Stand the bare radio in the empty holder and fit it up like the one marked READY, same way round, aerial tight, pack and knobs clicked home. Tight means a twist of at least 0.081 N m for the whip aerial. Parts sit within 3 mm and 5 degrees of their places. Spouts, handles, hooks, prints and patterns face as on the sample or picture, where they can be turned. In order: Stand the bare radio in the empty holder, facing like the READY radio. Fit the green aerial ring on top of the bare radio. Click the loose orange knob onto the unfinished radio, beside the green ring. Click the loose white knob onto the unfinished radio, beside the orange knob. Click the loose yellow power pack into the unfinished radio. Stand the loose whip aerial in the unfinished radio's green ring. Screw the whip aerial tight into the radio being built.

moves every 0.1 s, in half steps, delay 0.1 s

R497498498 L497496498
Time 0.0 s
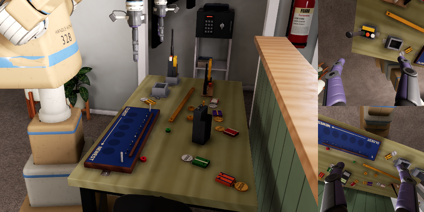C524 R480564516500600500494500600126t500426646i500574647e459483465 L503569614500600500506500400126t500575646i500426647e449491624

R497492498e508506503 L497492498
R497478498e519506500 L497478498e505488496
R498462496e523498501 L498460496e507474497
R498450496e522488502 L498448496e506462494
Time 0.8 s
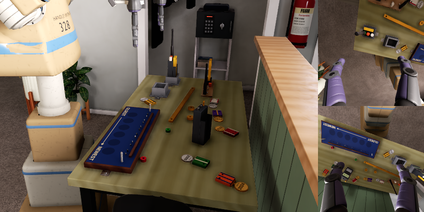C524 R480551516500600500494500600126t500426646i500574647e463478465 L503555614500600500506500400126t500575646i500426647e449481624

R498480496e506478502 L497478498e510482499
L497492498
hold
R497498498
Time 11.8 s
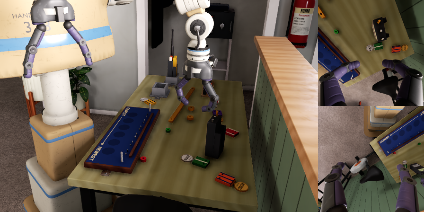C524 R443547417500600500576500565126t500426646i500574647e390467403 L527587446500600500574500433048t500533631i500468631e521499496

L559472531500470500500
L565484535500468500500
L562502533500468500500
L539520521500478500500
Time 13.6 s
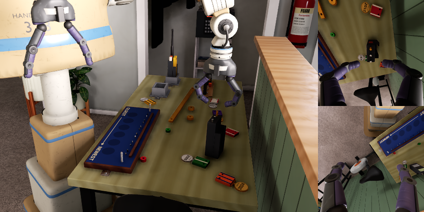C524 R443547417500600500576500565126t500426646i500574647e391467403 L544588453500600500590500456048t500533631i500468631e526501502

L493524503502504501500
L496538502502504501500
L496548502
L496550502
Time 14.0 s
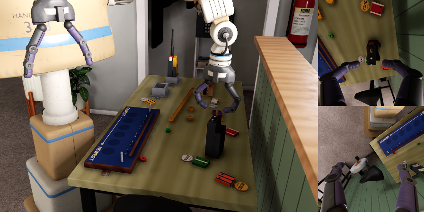C524 R443547417500600500576500565126t500426646i500574647e391467403 L543594453500600501589501455048t500533631i500468631e525504501

L496550502
L496538502
L496526502
L496510502
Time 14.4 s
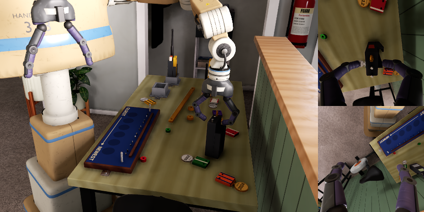C524 R443547417500600500576500565126t500426646i500574647e390467403 L543604453500600501589501454048t500533631i500468631e525511499

L496504502
L496498502
hold
hold
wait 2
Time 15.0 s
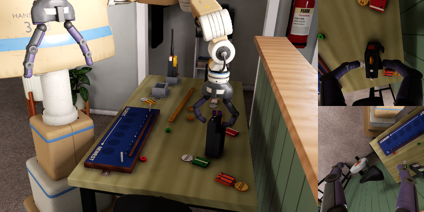C524 R443547417500600500576500565126t500426646i500574647e390467403 L543606453500600500589500454048t500533631i500468631e525512499

hold
Lt500496500i500505500
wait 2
Lt500493500i500505500
Li500505500
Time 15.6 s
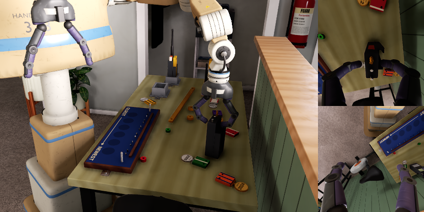C524 R443547417500600500576500565126t500426646i500574647e390467403 L543605453500600500589500455040t500529631i500472631e525512499

Li500505500
Li500505500
Lt500498500i500505500
Li500505500
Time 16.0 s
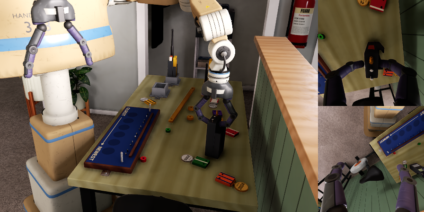C524 R443547417500600500576500565126t500426646i500574647e390467403 L543605453500600500589500455028t500523631i500478631e525512499

Lt500497500i500505500
Lt500499498i500504498
Lt500492495i500513493
Lt500487492i500521487
Lt500485492i500522486
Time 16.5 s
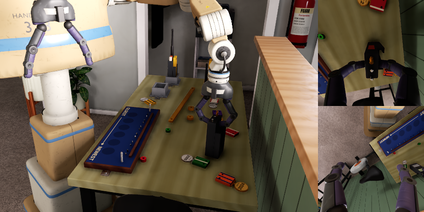C524 R443547417500600500576500565126t500426646i500574647e390467403 L543606453500600500589501454022t500521630i500482630e525512499

L496486502t500484492i500523486
L496470502500502500500
L494448506i500524486
L490424512500502500500i500524485
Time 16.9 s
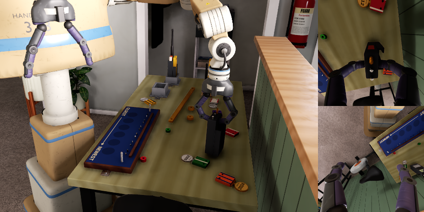C524 R443547417500600500576500565126t500426646i500574647e390467403 L543602453500600500589501454022t500520630i500482630e525511500

L479416529500504500500
L465426551500506500500e524448559
L455444569500508500500e524446570
L450468577502508501500e519458567
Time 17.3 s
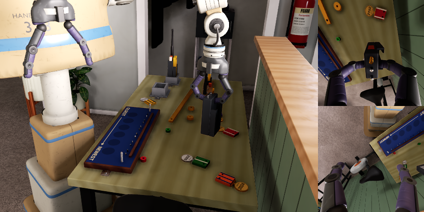C524 R443547417500600500576500565126t500426646i500574647e390467403 L538587460500600500587500451022t500521630i500482630e529500509

L453484572502508501500
L463492553
L477494532502504501500
hold
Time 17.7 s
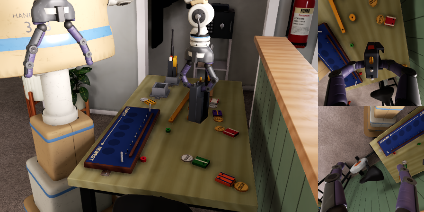C524 R443547417500600500576500565126t500426646i500574647e391467403 L531585473500600500585500447022t500521630i500482630e533494522

hold
L496496500
hold
B498501503
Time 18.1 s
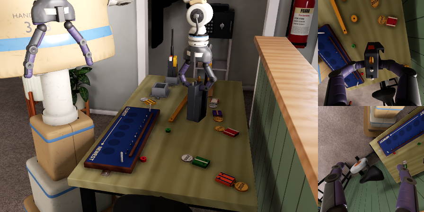C524 R443547417500600500576500565126t500426646i500574647e391467403 L530584474500600500584500446022t500521630i500482630e533494523

B494506514
B487512530
B479519546
B473523558
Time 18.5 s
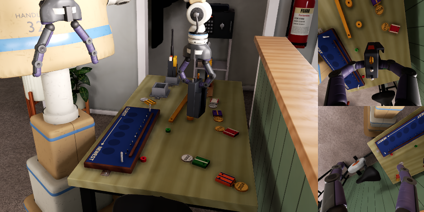C524 R447547423500600500572500569126t500426646i500574647e394467406 L531584485500600501587500451022t500521630i500482630e533494532

B469526567
B466528572
B465528574
B468527570
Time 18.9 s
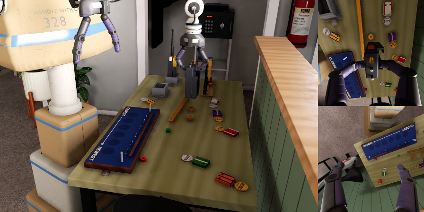C524 R461547451500600500557500582126t500426646i500574647e411466421 L531584527500600500595500469022t500521630i500482630e524494571

B471525565
B476520552
B482515538
B490509522
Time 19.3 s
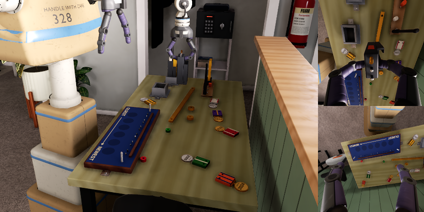C524 R468547475500600499542501591126t500426646i500574647e425467439 L524585563500600500599500486022t500521630i500482630e508494606

hold
hold
hold
hold
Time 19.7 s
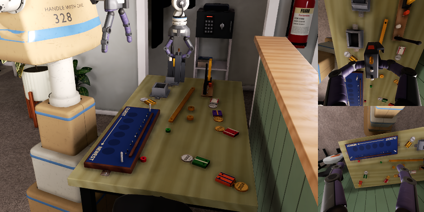C524 R469547478500600500540500592126t500426646i500574647e427467443 L522584567500600500599500488022t500521630i500482630e504494613

hold
hold
hold
hold
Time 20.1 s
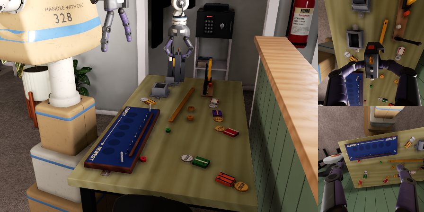C524 R469547479500600500540500592126t500426646i500574647e427467443 L522584568500600500599500488022t500521630i500482630e504494613

hold
hold
L481494507500502500500
L463494517500504500500
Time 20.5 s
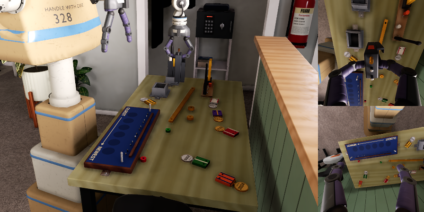C524 R469547478500600500540500592126t500426646i500574647e427467443 L522584567500600500599500488022t500521630i500482630e504494613

L443492530500506500500
L424494539500508500500
L418504542500510500500
L422518540500510500500
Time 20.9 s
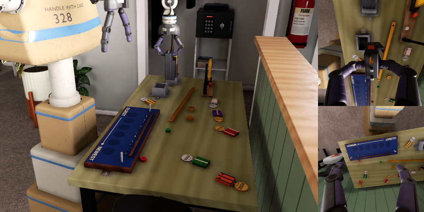C524 R469547478500600500540500592126t500426646i500574647e427467443 L510584574500600500599500483022t500521630i500482630e502494621

L448528526
L475532510502504501500
L490520501
L496506500
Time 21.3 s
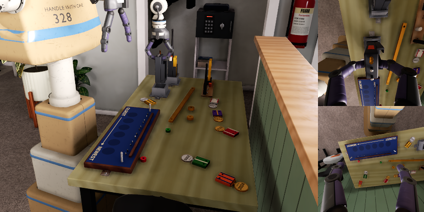C524 R469547478500600500540500592126t500426646i500574647e427467443 L501590579500600500598500479022t500521630i500482630e501498626

hold
hold
hold
hold
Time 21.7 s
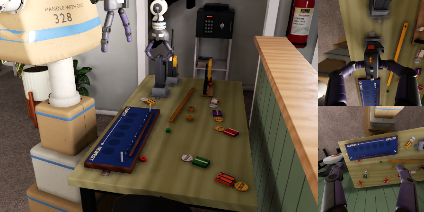C524 R469547478500600500540500592126t500426646i500574647e427467443 L501591579500600500598500479022t500521630i500482630e501499626

hold
hold
hold
L498496499
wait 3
L495504497500498500500
L493514496e505504489
L494518498500498500500
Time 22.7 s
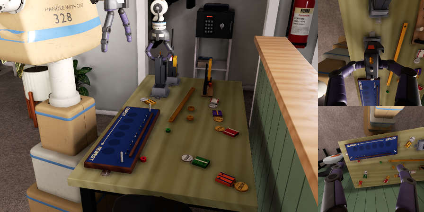C524 R469547478500600500540500592126t500426646i500574647e427467443 L501591579500600500598500479022t500521630i500482630e501499626

L494514498
L497512498
L497510498
L496506500
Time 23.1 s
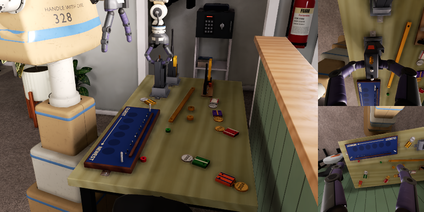C524 R469547478500600500540500592126t500426646i500574647e427467443 L501595578500600500598500480022t500521630i500482630e502501625

hold
hold
hold
L498506499
L498518499
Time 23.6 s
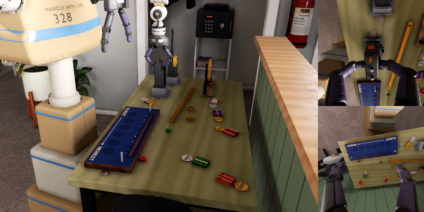C524 R469547478500600500540500592126t500426646i500574647e427467443 L501597578500600500598500480022t500521630i500482630e502502625

L498524499
L496522500
L496516500
L496512500
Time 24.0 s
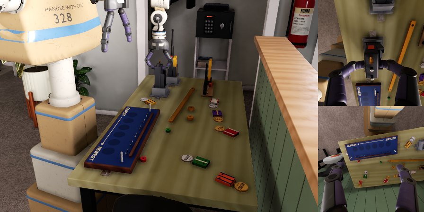C524 R469547478500600500540500592126t500426646i500574647e427467443 L501602578500600500598500480022t500521630i500482630e503505624

L498504499
hold
hold
hold
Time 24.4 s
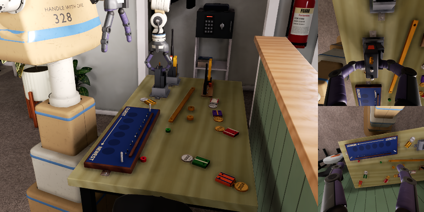C524 R469547478500600500540500592126t500426646i500574647e427467443 L501604578500600500598500480022t500521630i500482630e503506623

L497498498t500492496i500514493
Lt500501500i500501500
Lt500502500i500498500
Lt500504500i500496500
Lt500507501i500492500
Lt500506500i500492500
Lt500502500i500495500
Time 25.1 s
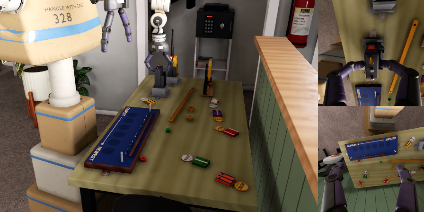C524 R469547478500600500540500592126t500426646i500574647e428467443 L501604578500600500598500480031t500525630i500478631e503506623

hold
Lt500498500
hold
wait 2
L497482501t500499500i500501500
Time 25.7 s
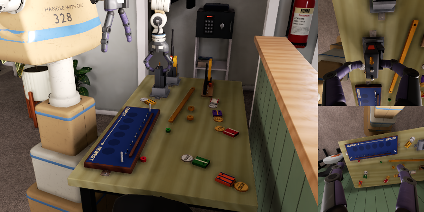C524 R469547478500600500540500592126t500426646i500574647e428467443 L501604578500600500598500480037t500527630i500473631e503506623

L497464498t500496498i500507497
L498452484t500497500i500503500
L498452466500498500500t500495498i500509497
L500470433t500500501i500500501
